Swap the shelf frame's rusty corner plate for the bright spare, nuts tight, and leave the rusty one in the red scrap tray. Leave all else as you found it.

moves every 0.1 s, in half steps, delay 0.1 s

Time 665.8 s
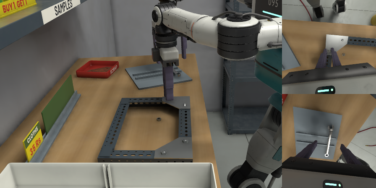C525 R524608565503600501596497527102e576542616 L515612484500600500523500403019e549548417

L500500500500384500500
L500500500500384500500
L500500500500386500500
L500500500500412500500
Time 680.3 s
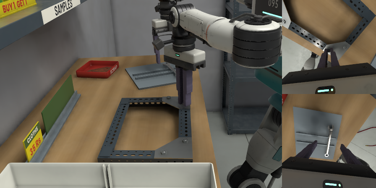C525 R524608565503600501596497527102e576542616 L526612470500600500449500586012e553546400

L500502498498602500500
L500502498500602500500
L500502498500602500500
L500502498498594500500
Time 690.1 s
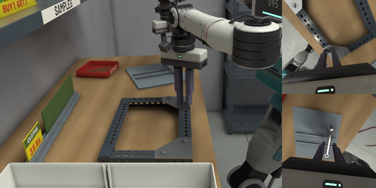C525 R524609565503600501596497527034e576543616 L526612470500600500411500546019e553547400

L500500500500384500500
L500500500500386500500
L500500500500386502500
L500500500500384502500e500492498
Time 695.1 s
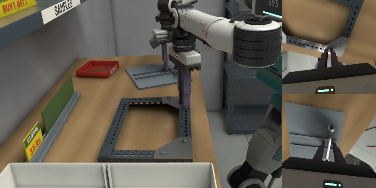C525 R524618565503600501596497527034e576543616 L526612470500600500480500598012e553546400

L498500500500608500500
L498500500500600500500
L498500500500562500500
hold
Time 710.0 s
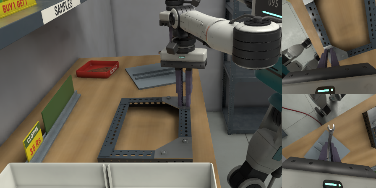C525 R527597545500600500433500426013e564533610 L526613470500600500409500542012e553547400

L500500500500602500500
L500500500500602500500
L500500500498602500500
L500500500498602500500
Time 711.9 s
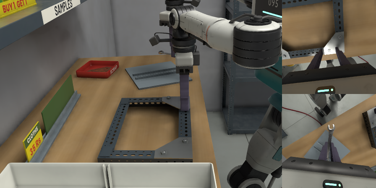C525 R527597545500600500433500426013e564533610 L526613470500600500509500600056e553547399

L499476490502466498500
R498500498 L498484482506436499500
R488502483 L497492475506420497500
R474504463500500502500 L497498474507416495500
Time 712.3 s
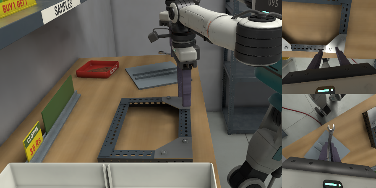C525 R527597544500600500433500426013e563533608 L526608467500600503477497597056e555545395

R460508443500498502500 L497502474507416495500
R449510428502498502500 L497502475507416495500
R444510420502498504500 L497500475507414493500
R442510417500498504500 L497500475507414491500
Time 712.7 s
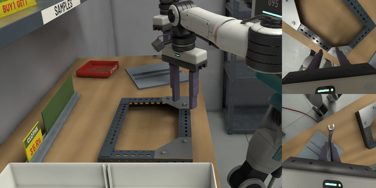C525 R519598533500600501433501426013e552529600 L525608462501600508428495570056e558546389

R442510419500498504500 L499500476507416489500
R442510419500498504500 L499502476505416488500
R442510419500498504500 L497502474505416487500e517496472
R444512422500498504500e459496417 L497500474505416487500e519496472
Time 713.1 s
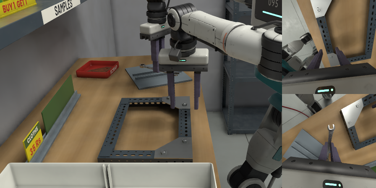C525 R505601513497600502435500424013e536527578 L525608456502599514400501504056e563547381

R449518428500498504500 L497498474506416485500
R458524441500498504500 L497500475506416485500
R475530469 L497502475504416482500
R491526491 L497500475504418482500
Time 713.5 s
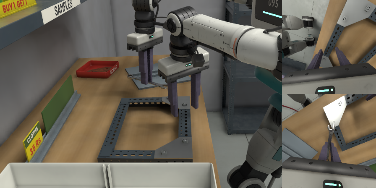C525 R496605499496600502436499424013e531528565 L524608451502598519414512451056e566548377

R500516500 L497500475504418480500
L497500475506418479500
L497500475504418478500
L497500474505418476500
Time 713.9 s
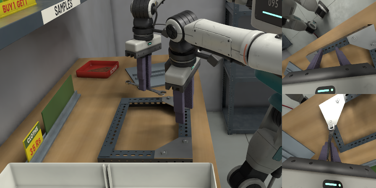C525 R495609498495600502436498424013e530530564 L523608445503597525461525411056e570549372

L499500476505418476500e518494482
L497500475503418474500
L497500475503420472500
L497502474503420472500
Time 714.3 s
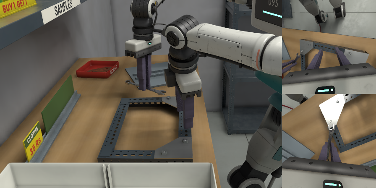C525 R495609498495600502436498424013e530529564 L523608440504595531525529408056e575548368

L497500474503420472500
L499498476503420470500
L499500476503420468500
L497500475503424468500
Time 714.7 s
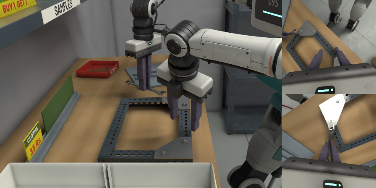C525 R495609498495600502436498424013e530529564 L522608434504593536578519441056e579548364

L496500477503436472500
L498500484502452480500
L499500492501474488500
hold
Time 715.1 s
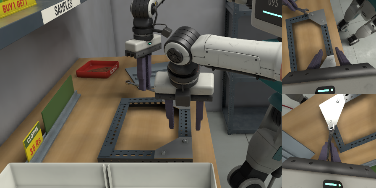C525 R495609498495600502436498424013e530529564 L521608430504591540599502485056e582548362

L500500500498500500500
hold
hold
hold
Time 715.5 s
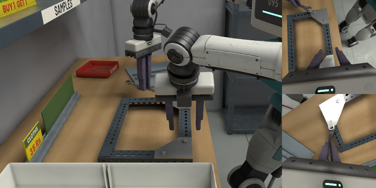C525 R495609498495600502436498424013e530529564 L521608429505591540599500489056e582548362

hold
L500520502
R500500502 L500540502
R500506502500502500500 L500544500e498510502
R502512500 L500534500
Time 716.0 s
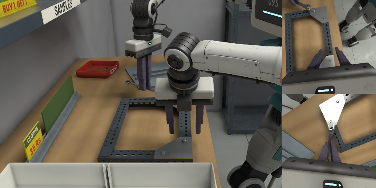C525 R495609498495600502436498424013e530529564 L521612430505591540599500489056e582550362

R502514498 L500518500
R502512498
R502508500 L500502500500498500500
hold
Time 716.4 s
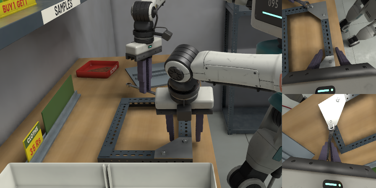C525 R496612498495600502435498424013e530531564 L521617430504591540599500489056e582551362

hold
hold
L502498500500500500460
L502498500500500500460
L500500500500500500460
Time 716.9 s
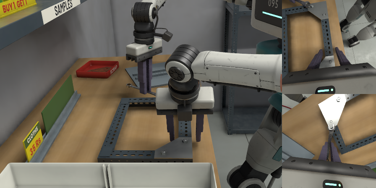C525 R496612498495600502435498424013e530531564 L522617430504591540599500490056e582551362

hold
hold
L500500500500500500465
hold
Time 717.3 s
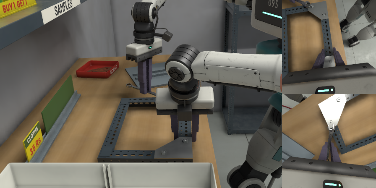C525 R496612498495600502435498424013e530531564 L521617430504591540599500489034e582551362

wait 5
R502500498
R505500494
R511500493
R515500492
R517500490
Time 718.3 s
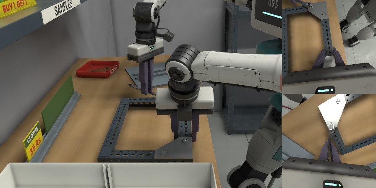C525 R497612497495600502435498424013e530531564 L521617430504591540599500489034e582551362

R515498490
R509498495
hold
hold
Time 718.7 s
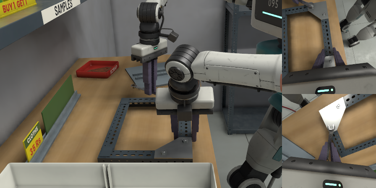C525 R500612495495600502435498424013e530531563 L521617430504591540599500489034e582551362

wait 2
R504500502500510500500
R509500509500520500500
R515500512500530500500
R519500514500536500500
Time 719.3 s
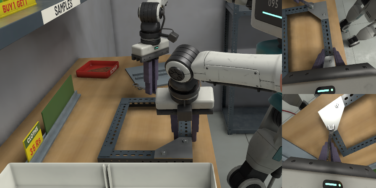C525 R501612497495600503428498431013e530531564 L521617430504591540599500489034e582551362

R521500514500538498500
R521500512500538498500e507488513
R523500512498540498500
R525500511498540498500
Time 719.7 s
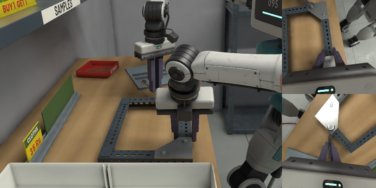C525 R505612500496600504412498452013e531529567 L521617430504591540599500489034e582551362

R525500509500540498500
R525500507500540498500
R526500505500540498500
R526500505500540498500
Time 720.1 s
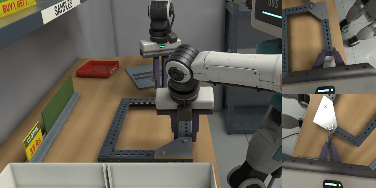C525 R510612502497600505402498478013e532528569 L522617430505591540599500489034e582551362

R528500503500542498500
R528500501500542498500
R526500499500542498500
R526500497498544500500
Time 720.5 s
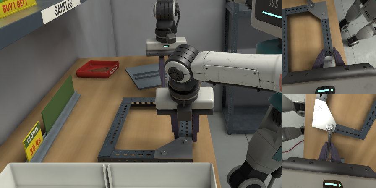C525 R516612503499600506400498509015e533527570 L522617429506591540599500487034e581551362

R527500493498544500500e502488498
R527500491498542498500
R525500489498542498500
R526500485498544498500
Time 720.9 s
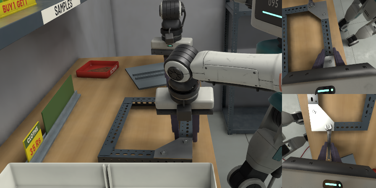C525 R520612502500600506406498533016e533525570 L522617429506592540599499486034e581551362

R526500481498544498500
R524500478498544498500
R523500476498544500500
R521500474496544500500
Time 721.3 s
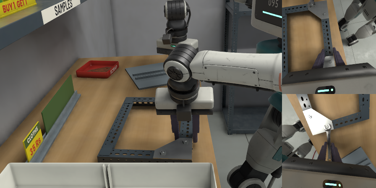C525 R525612501502600507419498558017e533524568 L522617429506592539599499486035e581550362

R519500470496544500500
R518500466496544500500
R514500463494544499500e498488480
R510500463494540501500e498490482
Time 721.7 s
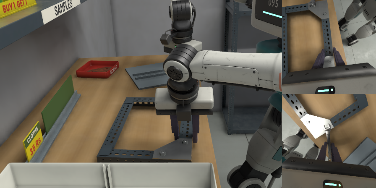C525 R530612498503600507438496578018e532523565 L522617428506592539599499486035e581550362

R503500468494528501500
hold
hold
hold
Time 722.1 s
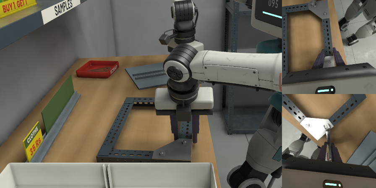C525 R532612496504600507448496586018e532522563 L522617428506592538599499487035e581551362

R490500485492496501500
R485500490492484501500
R478500500494472501500
R473500507496464504500
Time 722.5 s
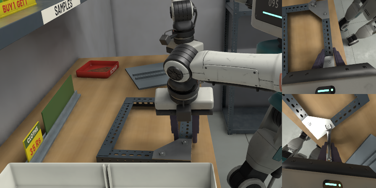C525 R531612496505600506440498580016e532523564 L522617428506592539599499487035e581551362

R477500510496466504500
R483498512496474502500 L502500504502498500500
R494498515498486502500
R506496523500496502500
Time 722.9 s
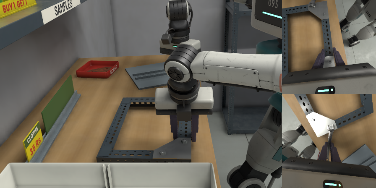C525 R527612499503600505423500564013e532524567 L521617429505591540599500488035e581551362

R506486519
R508476505500502500500
R529476471500510500500e497478472
R555482441502518500500e488472442
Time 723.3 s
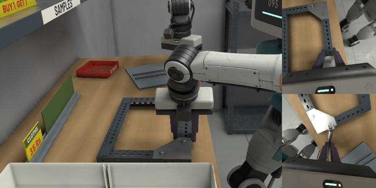C525 R529609501502600504424499565013e534523571 L521617429505592540599500488035e582551362

R566498429502520500500e484478424
R564512432500520500500
R538516460498512498500
R512514485
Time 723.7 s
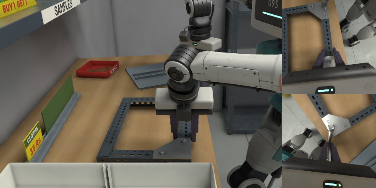C525 R543609487502600505434498575013e531519556 L521617429505591540599500488035e581551362

R498514498498502500500
R498514500
R500508500
R500502500
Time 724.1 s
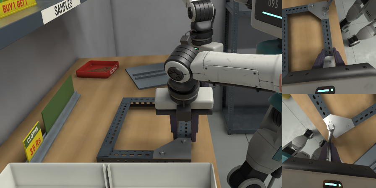C525 R543612486503600504435499576013e531520554 L521617429505591540599500488035e581551362

hold
hold
R500500500
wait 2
R502500498
R504500496
hold
R498498496
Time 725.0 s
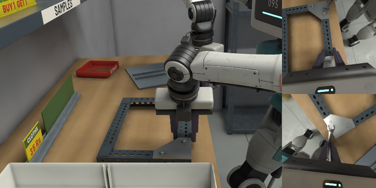C525 R543612486503600504435498576013e530520553 L521617429505591540599500488035e581551362

R493498491
R489500487
R488500483
R490500485
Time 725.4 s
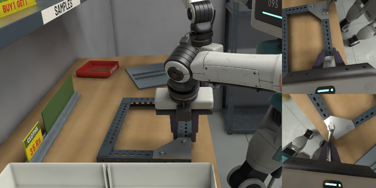C525 R542612484503600505435498576013e530521551 L521617429505591540599500488035e581551362

R495500491
hold
hold
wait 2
R503498494500508500500
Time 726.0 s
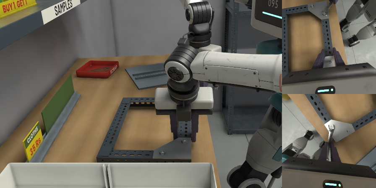C525 R540612482503600505435498576013e530521550 L521617429505592540599500488035e581551362

R507498489500518500500
R512498483498528500500
R512500479498534500500
R512498477498536500500
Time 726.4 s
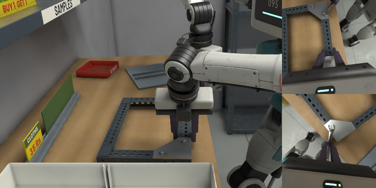C525 R542612480504600504445498583013e530521548 L521617429505592540599500488035e581551362

R511498477500536500500
R511500475500538500500
R509500473498540502500
R507500473498538500500
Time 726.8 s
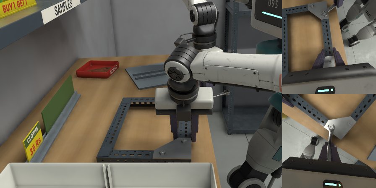C525 R544612476505600504469498595013e530520543 L521617429505592540599500488035e581551362

R505498472498538500500
R503500472498540500500
R501500472498540500500
R499500472498540500500e506488479
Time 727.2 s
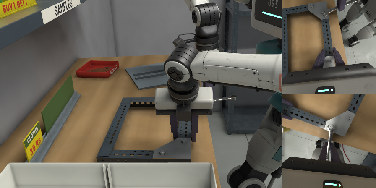C525 R545612471505600502496498600013e530519539 L521617429505592540599500488035e581551362

R497498470498540500500e506488479
R495498469498540500500
R493498469498542502500
R491500471498542502500
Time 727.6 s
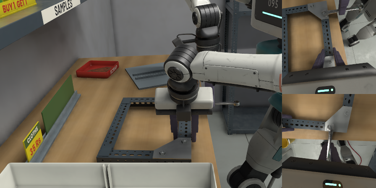C525 R545612466506600501523497597013e532517534 L521617429505592540599500488035e581551362

R489498471496542502500
R487498470496544502500
R485498470496544502500
R481498472496544502500
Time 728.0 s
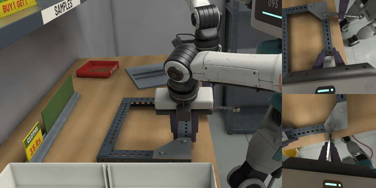C525 R544612461506600500548497587013e533516530 L521617429505592540599500488035e581551362

R479498472498544502500
R477498473498544502500
R473498473496544504500
R471498475496544504500
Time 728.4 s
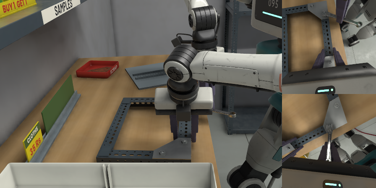C525 R542612457506600500570496571014e533516527 L521617429505592540599500488035e581551362

R468498476496542504500
R474498483496530504500
hold
hold
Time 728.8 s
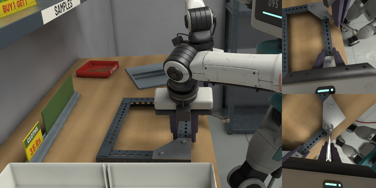C525 R539612454506600498585496553015e534516525 L521617429505592540599500488035e581551362

R488498497495494506500
R492498503495482506500
R495498510498474504500
R501498512500474502500
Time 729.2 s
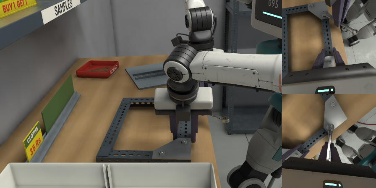C525 R539612455505600497579498561013e533516527 L521617429505592540599500488035e581551362

R510498501500482502500
R517496490
R515486488
R507476495
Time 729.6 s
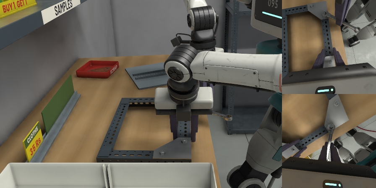C525 R541612455505600497573498568013e534516526 L521617429504592540599500489034e581551362

R499476514500500500500
R496486538500504498500
R491494567500508500500
R486498593502512500500
